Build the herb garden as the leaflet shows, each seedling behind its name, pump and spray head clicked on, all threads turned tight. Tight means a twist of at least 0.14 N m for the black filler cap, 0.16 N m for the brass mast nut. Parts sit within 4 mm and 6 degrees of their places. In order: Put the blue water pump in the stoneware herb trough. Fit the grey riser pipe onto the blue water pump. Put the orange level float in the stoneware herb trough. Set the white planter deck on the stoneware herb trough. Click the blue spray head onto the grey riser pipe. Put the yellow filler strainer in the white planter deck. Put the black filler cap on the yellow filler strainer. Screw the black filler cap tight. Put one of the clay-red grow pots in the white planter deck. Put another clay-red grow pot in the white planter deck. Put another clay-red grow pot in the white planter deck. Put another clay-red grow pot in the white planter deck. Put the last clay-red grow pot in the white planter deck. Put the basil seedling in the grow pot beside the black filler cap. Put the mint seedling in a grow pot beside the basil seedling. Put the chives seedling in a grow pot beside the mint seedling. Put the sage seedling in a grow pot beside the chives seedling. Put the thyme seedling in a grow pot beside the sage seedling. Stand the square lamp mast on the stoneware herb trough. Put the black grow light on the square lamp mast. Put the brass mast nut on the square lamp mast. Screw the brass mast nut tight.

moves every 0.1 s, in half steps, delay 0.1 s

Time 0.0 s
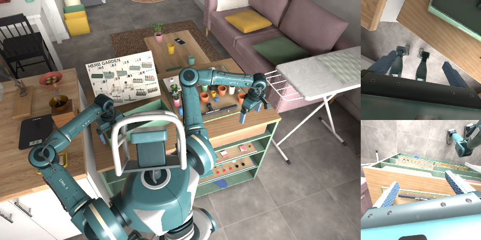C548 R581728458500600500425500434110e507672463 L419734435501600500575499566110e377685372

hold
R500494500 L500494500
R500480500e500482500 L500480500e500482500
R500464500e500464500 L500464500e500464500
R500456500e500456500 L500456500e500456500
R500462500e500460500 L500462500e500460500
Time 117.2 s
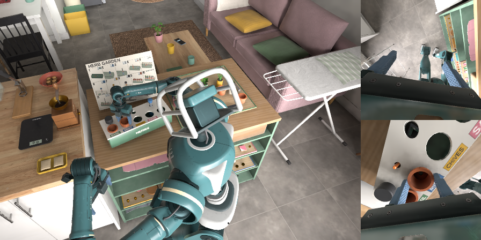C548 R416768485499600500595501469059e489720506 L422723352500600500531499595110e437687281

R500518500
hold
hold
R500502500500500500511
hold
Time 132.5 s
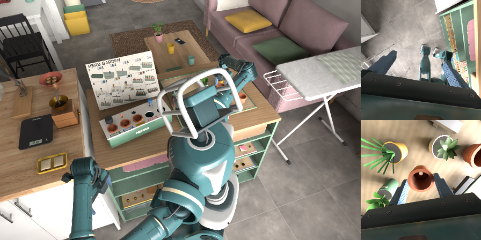C548 R561772565501600501583500444059e582690497 L422723352500600500531500595110e437687281

R407452426e519466470
R400462422e510472480
R396468424e501480491
R395472426e494488502
R391476427498500501500e487494513
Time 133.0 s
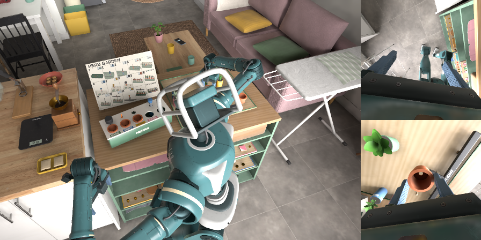C548 R534761545500600501583500444059e584683493 L422723352500600500531500595110e437687281

R389480430e476504527
R388480432e468510536
R387480435e458516544
R384480438e446526552
R383482441e434544561
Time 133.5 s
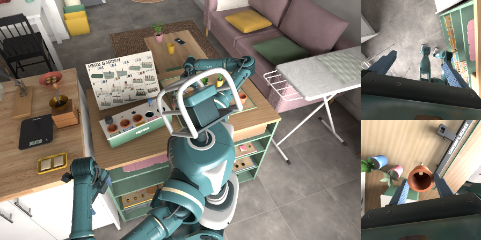C548 R504755526500600501583500444059e574686503 L422723352500600500531500595110e437687281

R384482444
R381482448
R379488450
R376492453
R379496455
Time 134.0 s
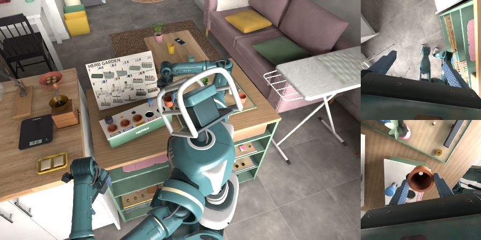C548 R472751512500600500583500444059e547702518 L422723352500600500531500595110e437687281

R387504460
R402512466
R432522479
R463528489
R488520496
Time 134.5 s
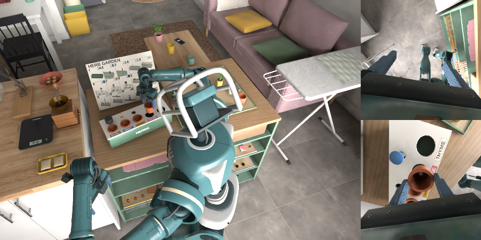C548 R450755504500600500583500444059e523713519 L422723352500600500531500595110e437687281

R497506499
hold
hold
R501514502
R501528502501500502500
R501536502
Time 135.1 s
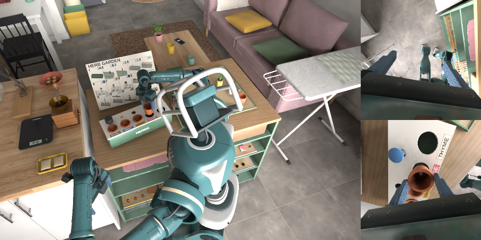C548 R449757504500600500583500444059e523714518 L422723352500600500531499595110e437687281

R500534500
R500536500
R500536500
R500534500
R500528500
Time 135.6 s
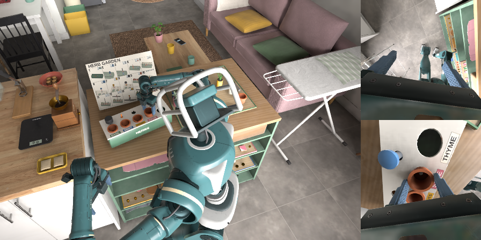C548 R450767504499600500583501444059e524716518 L422723352500600500531499595110e437687281

R500516500
hold
hold
R500500500500500500511
hold
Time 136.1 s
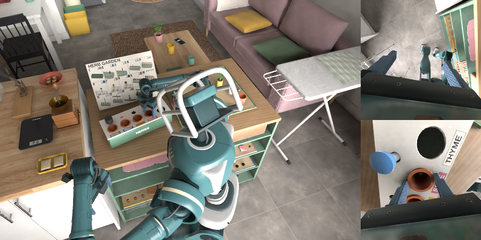C548 R450770504499600500583501444059e525717518 L422723352500600500531499595110e437687281

hold
hold
R500498500
R500482500
R502460499
R514434504
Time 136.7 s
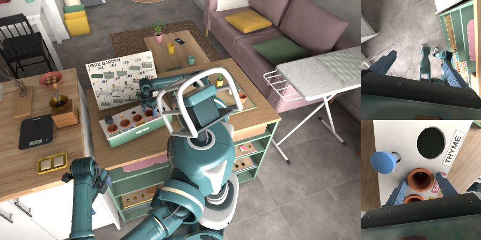C548 R450768504499600501583501444070e525716518 L422723352500600500531500595110e437687281

R533420510500500500503
R565426518
R594446527500502500500
R613474533
R622496535499502498500
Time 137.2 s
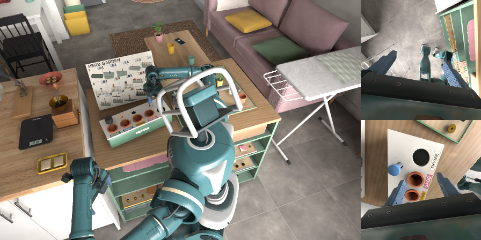C548 R466751509498600501582502443073e545704518 L422723352500600500531499595110e437687281

R624510536499504498500e626428455
R624516536
R624518536498504501500
R624518536
R622518536499504498500
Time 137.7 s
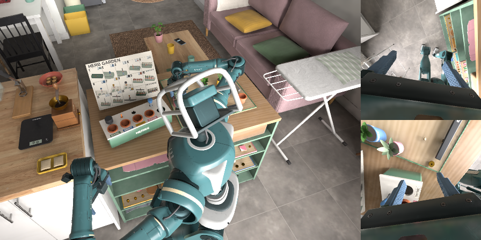C548 R499754519498600500581502441073e575685502 L422723352500600500531499595110e437687281

R622518536499504498500e565468429
R622518536500504500500e558480429
R623518538500504500500e548484435
R623518538499504498500e538490445
R622518536499504498500e532496451
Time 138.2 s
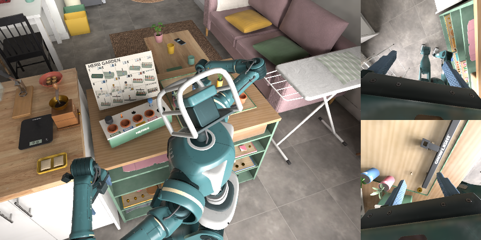C548 R532759530499600500579501438073e590679484 L422723352500600500531499595110e437687281

R622520536e526504459
R622520536502504499500e523510467
R622522536e519516475
R622524536500504500500e514524487
R620526537e511528494
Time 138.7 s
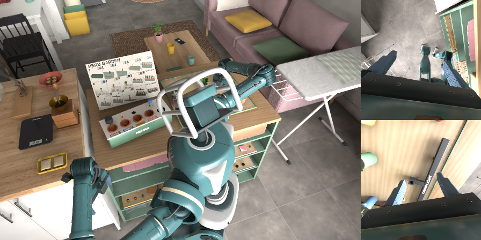C548 R566765540499600500577501436073e596683476 L422723352500600501531499595110e437687281

R618528536e507532502
R608532533501502497500e503536509
R594534527
R564532520
R536526513
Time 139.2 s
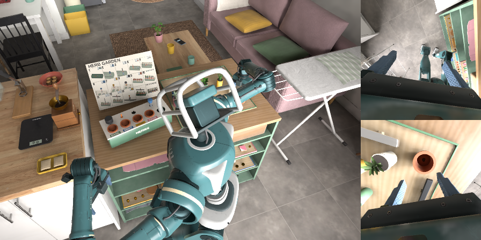C548 R593773548499600500575500434073e597690478 L422723352500600501531499595110e437687281

R513516506
R503506501500502500500
hold
hold
hold
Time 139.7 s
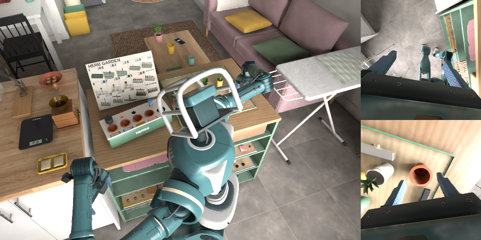C548 R597777550500600500575500434073e596694480 L422723352500600500531499595110e437687281

hold
R501510502502498499500
R501522502
R501526502
R502522499
R500514500
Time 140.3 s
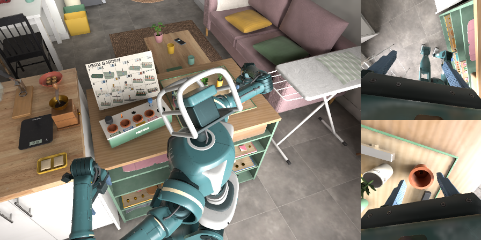C548 R597781550500600501576500434073e596696481 L422723352500600500531499595110e437687281

hold
hold
R500500500500500500481
hold
hold
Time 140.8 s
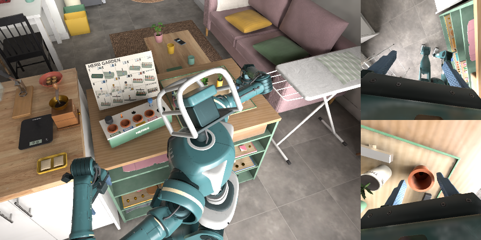C548 R597782550500600501576500434063e596696481 L422723352500600500531499595110e437687281

hold
hold
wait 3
R500480500
R500460500
R495450498
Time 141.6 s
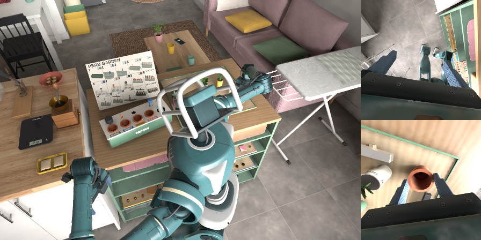C548 R597779550500600501576500435058e596694480 L422723352500600500531500595110e437687281

R485450494e504474486
R458464489e504476486
R428480480499498498500e501474489
R400482473e497470492
R383478468500496500500
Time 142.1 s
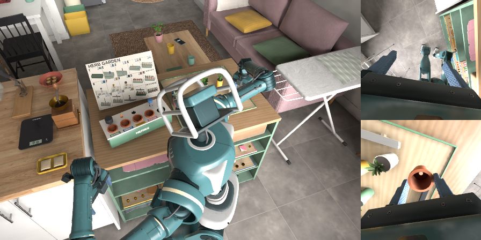C548 R586770547501600501576500435058e596686477 L422723352500600500531500595110e437687281

R379476467
R377478468498496501500
R375478467498496501500e484482520
R375478467498496501500e482492527
R376476466e476494536
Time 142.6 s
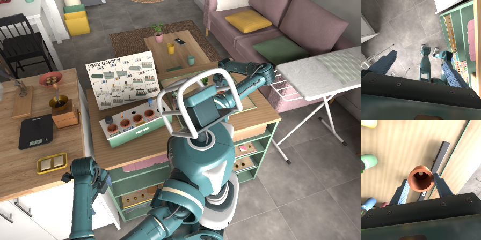C548 R556764539501600501578500437058e593680479 L422723352500600500531500595110e437687281

R376478466498496501500e471498544
R375480467500494500500e465506552
R375480469e461512558
R375482469501496502500e449522566
R375484469499496503500e441530569
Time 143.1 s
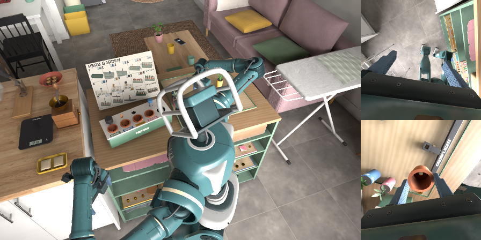C548 R519757528501600501580500440058e581681495 L422723352500600500531500595110e437687281

R375484467498496501500e430540573
R375484467500496500500e417550573
R377486468500496500500e407564570
R377490468
R385494472501498502500
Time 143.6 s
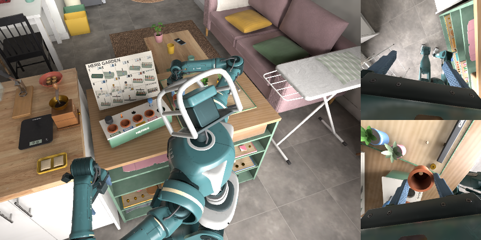C548 R486753519501600500582500443058e557696514 L422723352500600500531500595110e437687281

R401504475501496502500
R430514481
R461522490
R486516496
R497506499
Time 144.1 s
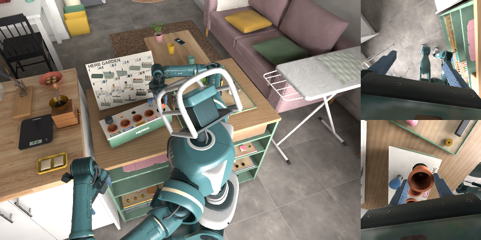C548 R466756513500600500583500445058e541707519 L422723352500600500531500595110e437687281

hold
hold
R503514501
R503528501501500502500
R501534502
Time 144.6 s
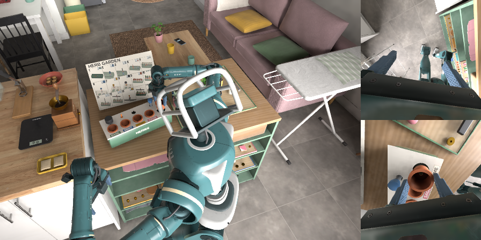C548 R466759513499600500583501445058e542707518 L422723352500600500531499595110e437687281

R501534502
R500536500
R500536500
R498534501
R498528501
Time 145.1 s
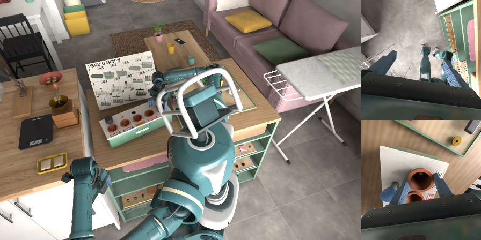C548 R466768513499600501583501445058e542708518 L422723352500600500531499595110e437687281

R500516500
hold
hold
R500502500500500500512
hold
hold
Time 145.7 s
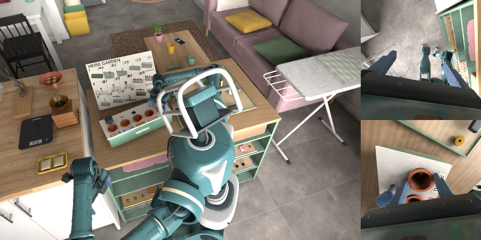C548 R466770513499600501583501445061e542708518 L422723352500600500531499595110e437687281

hold
R500488500
R502470499
R511446507503498497500
R526424521510496492500
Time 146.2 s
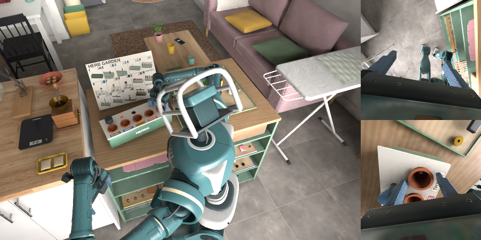C548 R466768513499600501583501445070e542708518 L422723352500600500531500595110e437687281

R547414539523490486484
R568414557538484476500
R578424568551482470500
R579434570557480468500
R577440571559478469500
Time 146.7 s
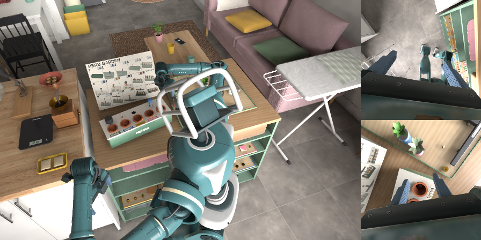C548 R482745527515593533590502456054e550701517 L422723352500600500531499595110e437687281

R574444570561478473500
R572448568559478476500e562460472
R569450565554480479500
R559466554544484485500
R541490535529490492500
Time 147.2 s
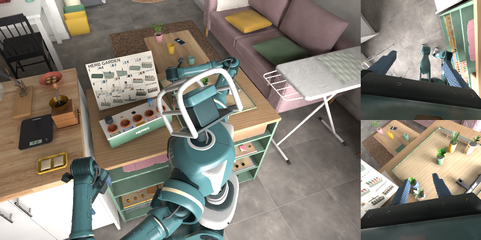C548 R501730546520559578597500475054e566689509 L422723352500600500531499595110e437687281

R524502519516494497500
hold
hold
R500500500
hold
B497498502
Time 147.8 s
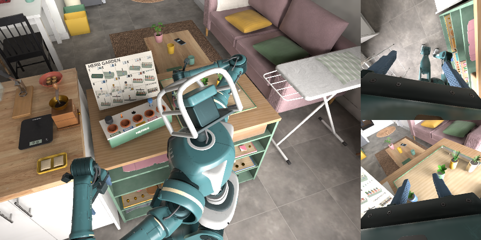C548 R506730550518550585598500479054e569686507 L422723352500600500531499595110e437687281

B488492507
B476484514
B465476521
B457470526
B453468528
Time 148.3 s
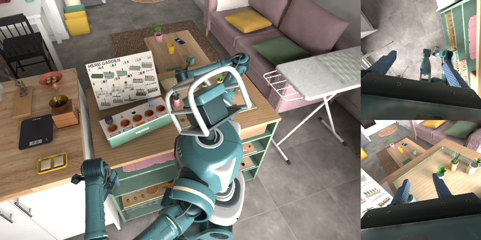C548 R510730552515550585598500482054e575687511 L433723351500600501528499596110e452687280

B454469527
B459472524
B468477520
B479485514
B490493506
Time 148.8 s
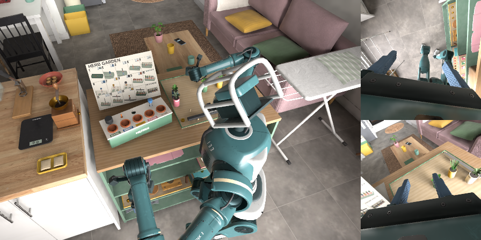C548 R521730559507550586600500492054e590687525 L466723351500600500518500598110e492687283

B492496504
B484492509
B470484518
B458476524
B451472527
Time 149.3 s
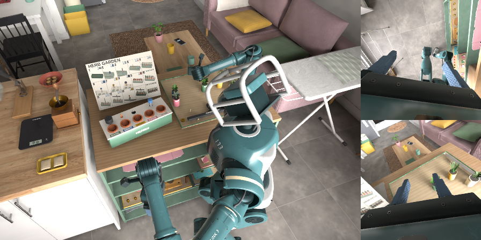C548 R525730560503550587600500496054e597687531 L478724351500600501514499599110e510687284

B449471528
B452473527
B459477524
B469483518
B481490511
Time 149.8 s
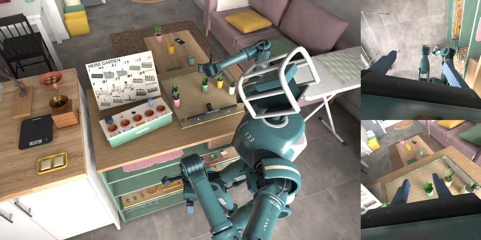C548 R537730566495550586600500506054e610687543 L510723353500600500504500600110e546687289

hold
hold
hold
hold
hold
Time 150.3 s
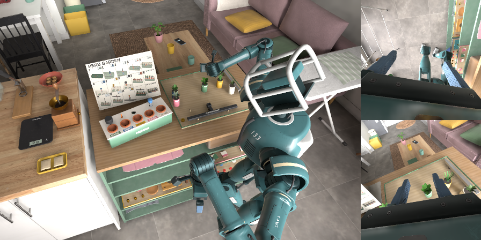C548 R537730567494550586600500507054e610687544 L513723353500600501503499600110e549687289

hold
hold
R500502500 L500502500
R500512500e500512500 L500512500e500512500
R500526500e500526500 L500526500e500526500
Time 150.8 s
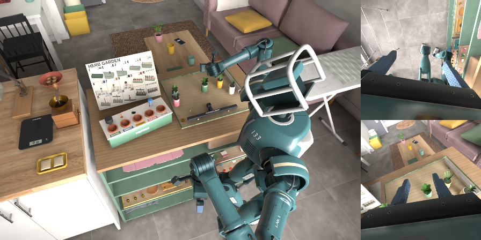C548 R537731567494550586600500507054e610687544 L514724353500600501503499600110e549688289

R500540500e500538500 L500540500e500538500
R500550500e498542501 L500550500e501544497
R500550500e498542501 L500550500e502546499
R500546500e498544501 L500546500e500546500
R500542500e500542500 L500542500e500542500
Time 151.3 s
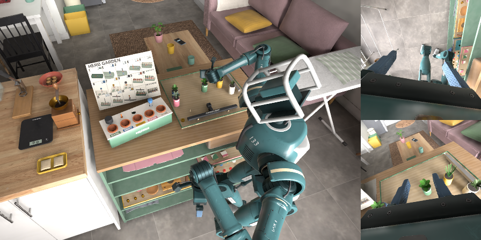C548 R537744567494550586600500507054e610698544 L514737353500600501503499600110e549699289

R500540500e500542500 L500540500e500540500
R500540500e500540500 L500540500e500540500
R500538500e500540500 L500538500e500540500
R500538500e500540500 L500538500e500540500
R500540500e500540500 L500540500e500540500
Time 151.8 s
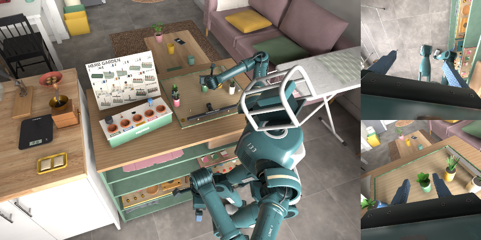C548 R537755567494550586600500507054e610709544 L514748353500600501503499600110e549710289

R500536500e502540499 L500534500e500538500
R500522500e504534499 L500522500e499530503
hold
hold
hold
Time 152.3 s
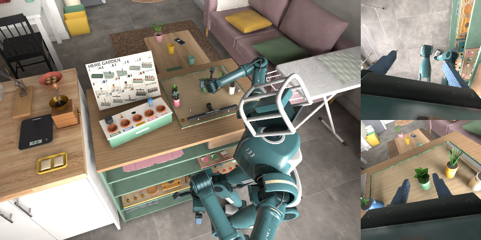C548 R537759567494550586600500507054e611716544 L514752353500600500503500600110e549716290

hold
hold
R500514500
R501528502
R501542502
R500548500
